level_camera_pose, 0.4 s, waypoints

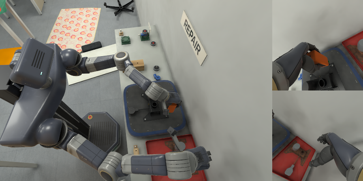R 216 680 61, -1 100 1, 97 0 24, 88, tips 15 -5 124, 20 98 126, 4 98 125, -13 99 122, -28 99 105. L 193 799 339, 3 100 -1, -97 3 -23, 34, tips 4 -23 123, 24 -71 126, 6 -75 126, -13 -64 121, -27 -67 109. Base. Camera 1039, -2 87 49, 100 2 0
R554670265499600501597500524088t500500500i500500500m500500500r500500500l500500500 L548700335503600499403503477034t500500500i500500500m500500500r500500500l500500500 B500500500

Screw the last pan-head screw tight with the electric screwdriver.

R554670265500600501597500524088m500500501l500500501 L548698335503600500406503465019t510464486i497519494m499516495r500502499
